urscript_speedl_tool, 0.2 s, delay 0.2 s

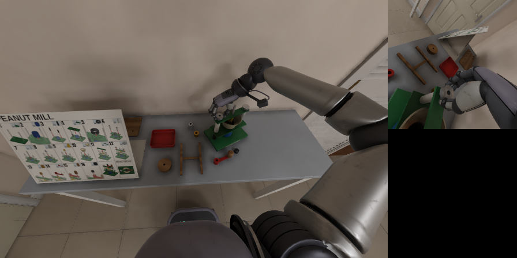R 103 386 346, 0 100 0, -100 0 -9, 22, tips 13 22 105, 20 56 106, 6 56 105, -9 35 47. Base. Head -4 54. Camera 573, 0 81 59, 100 0 0

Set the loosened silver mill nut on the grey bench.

speedl(in_tool([0.098, -0.033, 0.003, 0.00, 0.00, -0.02]), a=5)
rq_move(234)
set_thumb([0.000, 0.000, 0.000])
set_index([0.000, 0.000, 0.000])
set_middle([0.000, 0.000, 0.000])
set_ring([0.000, 0.000, 0.000])
set_base([0.000, 0.000, 0.00])
set_head([0.00, 0.00])
